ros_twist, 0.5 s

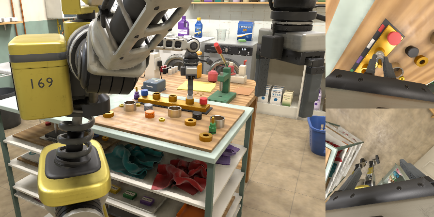R 342 -317 314, 0 0 -100, 0 -100 0, 110. L 509 448 95, 0 0 -100, -35 -94 0, 20. Base. Camera -26 -730 482, 31 89 -34, 95 -33 0

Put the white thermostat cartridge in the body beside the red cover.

right_twist: {linear: {x: 0.000, y: 0.000, z: 0.000}, angular: {x: 0.00, y: 0.00, z: 0.00}}
right_gripper: {position: 0.110}
left_twist: {linear: {x: 0.000, y: 0.000, z: -0.032}, angular: {x: 0.00, y: 0.00, z: 0.00}}
left_gripper: {position: 0.000}
cmd_vel: {linear: {x: 0.000, y: 0.000}, angular: {z: 0.000}}
